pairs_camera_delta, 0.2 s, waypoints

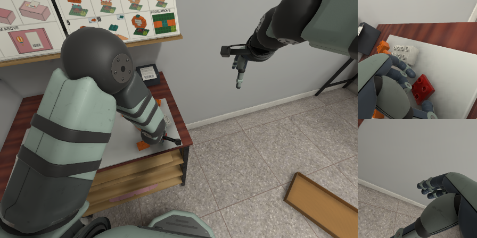R 183 -138 477, 0 61 79, 14 -78 60, 81, tips 13 -10 103, 18 89 104, 3 90 105, -11 90 102. L -70 79 679, 0 62 79, -3 79 -62, 28, tips 13 -11 91, 13 -68 91, 5 -36 62, -8 -34 55. Base. Camera 1398, 0 -61 -79

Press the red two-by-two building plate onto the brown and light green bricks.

R: position x=+0 y=+0 z=+0 rotation rx=+0.1 ry=+0.0 rz=+0.0 | L: position x=-1 y=+3 z=+4 rotation rx=-0.1 ry=+0.4 rz=+0.0 grip=+1 thumb thumb_x=+0 thumb_y=+1 thumb_z=+0 index index_x=+0 index_y=+0 index_z=+0 middle middle_x=+0 middle_y=+0 middle_z=+0 ring ring_x=+0 ring_y=+0 ring_z=-1 | base forward=+0 left=+0 turn_left=-0.1
